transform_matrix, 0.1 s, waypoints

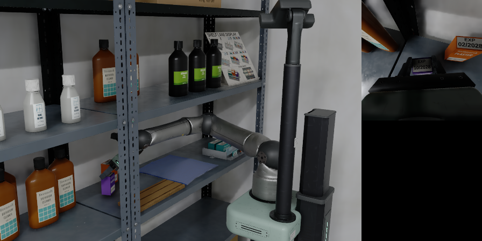R 644 292 955, 65 27 -70, 39 -92 0, 50. Base. Camera -510 1388 1554, 56 -79 -23, -82 -58 0
matrix: 0.649 0.387 0.655 0.644 0.273 -0.922 0.275 0.292 0.710 0.000 -0.704 0.955; gripper: 0.050
base: 0.000 0.000 0.000

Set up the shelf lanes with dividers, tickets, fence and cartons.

matrix: 0.646 0.396 0.652 0.645 0.279 -0.918 0.281 0.246 0.710 0.000 -0.704 0.959; gripper: 0.041
base: 0.000 -0.001 0.000
